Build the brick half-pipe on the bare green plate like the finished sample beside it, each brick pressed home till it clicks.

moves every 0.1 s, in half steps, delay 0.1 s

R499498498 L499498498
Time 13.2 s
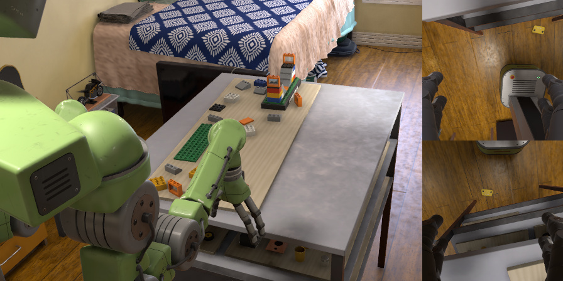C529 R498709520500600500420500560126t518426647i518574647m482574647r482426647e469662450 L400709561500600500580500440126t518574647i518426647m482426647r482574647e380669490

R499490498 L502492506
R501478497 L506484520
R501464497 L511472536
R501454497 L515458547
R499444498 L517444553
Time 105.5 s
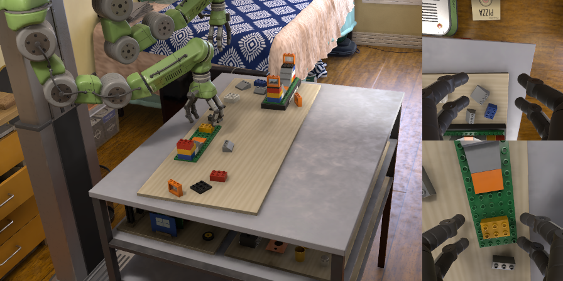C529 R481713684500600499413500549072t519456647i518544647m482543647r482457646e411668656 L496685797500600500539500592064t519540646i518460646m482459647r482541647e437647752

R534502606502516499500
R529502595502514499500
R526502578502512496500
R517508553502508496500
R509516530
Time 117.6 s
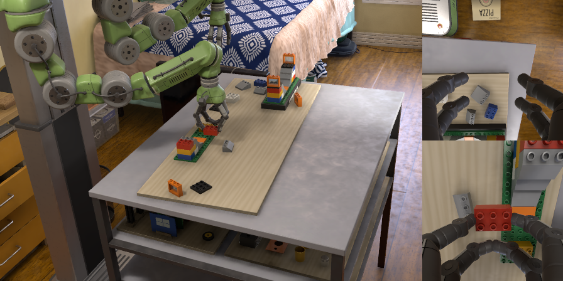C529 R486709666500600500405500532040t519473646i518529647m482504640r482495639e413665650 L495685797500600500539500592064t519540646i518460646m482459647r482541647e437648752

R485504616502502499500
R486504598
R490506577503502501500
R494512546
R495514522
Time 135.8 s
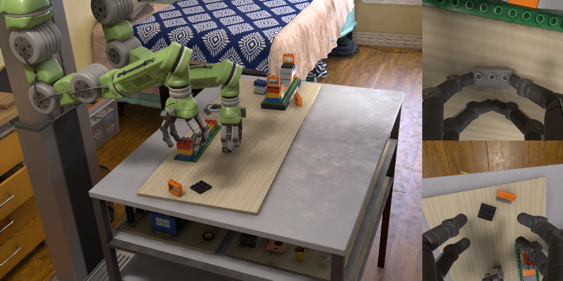C529 R468685588500600500413500549065t519459647i518541647m482540646r482459646e401647618 L502722649500600500521500598040t518527646i518471647m482495640r482505640e441671696

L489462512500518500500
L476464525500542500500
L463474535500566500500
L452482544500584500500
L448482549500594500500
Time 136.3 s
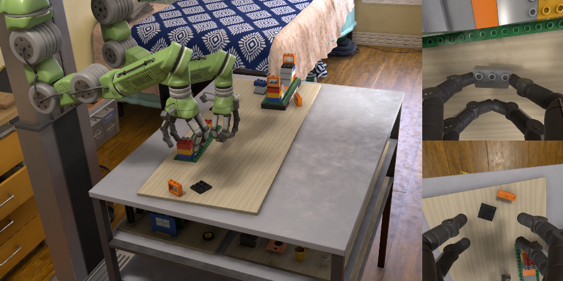C529 R468685588500600500413500549065t519459647i518541647m482540646r482459646e401647618 L495715656501600500562500579040t518527646i518471647m482495640r482505640e435672701

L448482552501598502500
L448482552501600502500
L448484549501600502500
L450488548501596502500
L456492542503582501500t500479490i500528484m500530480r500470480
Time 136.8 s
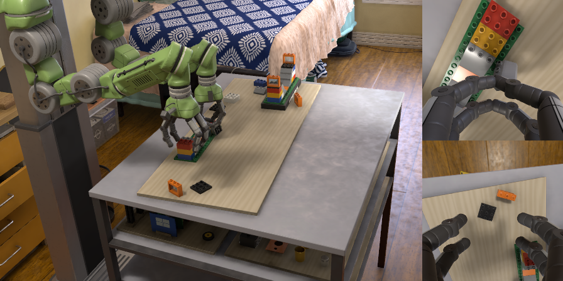C529 R468685588500600500413500549065t519459647i518541647m482540646r482459646e401647618 L482710669500600499600500501000t518507639i518498637m482495640r482505640e423675711

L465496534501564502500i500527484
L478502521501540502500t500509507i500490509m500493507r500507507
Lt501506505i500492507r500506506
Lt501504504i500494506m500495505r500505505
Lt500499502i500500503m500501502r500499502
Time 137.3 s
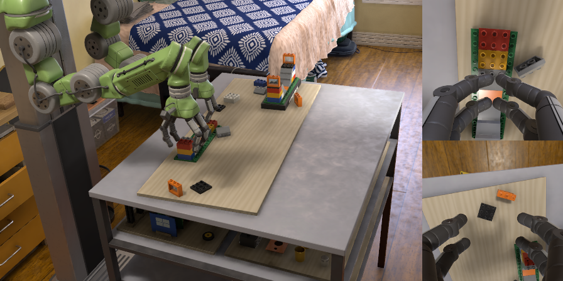C529 R468685588500600500413500549065t519459647i518541647m482540646r482459646e401647618 L477710674500600500595500470006t519512646i518491646m482490646r482510646e418675715

L498498501500500500500t500502501i500495501m500496501r500505501
L497494502t500508500i500489500m500490500r500510500
L497490502t500514500i500483500m500484500r500516500
L497486502t500517500i500481500m500481500r500519500
L498480501t500518500i500481500m500481500r500519500
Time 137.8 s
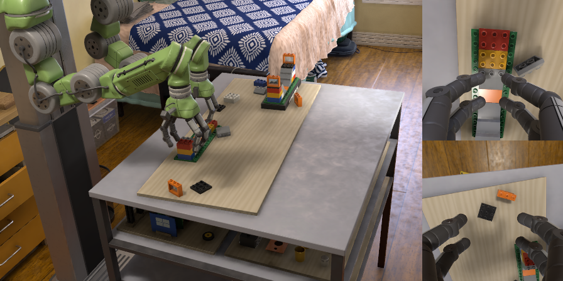C529 R468685588500600500413500549065t519459647i518541647m482540646r482459646e401647618 L477708674500600500595500469031t518524647i518477647m482477647r482523647e418674715

L498480501t500518500i500481500m500481500r500519500
L500480500t500514500i500485500m500485500r500515500
L498486501
L498490501
L498494501
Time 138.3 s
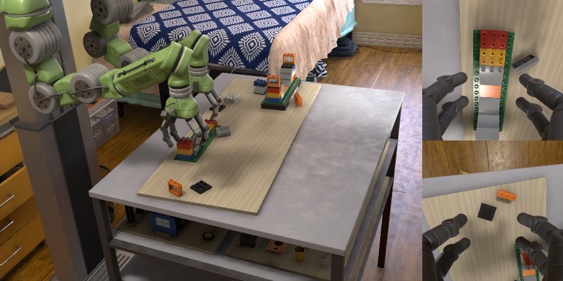C529 R468685588500600500413500549065t519459647i518541647m482540646r482459646e401647618 L477704674500600500595500470070t518543647i518457647m482457647r482543647e418670715

L498496501
hold
hold
L501500497502482499500t500499500i500501500m500502500r500498500
L503500493502462499500t500495500i500505500m500505500r500495500
L506500491500442500500
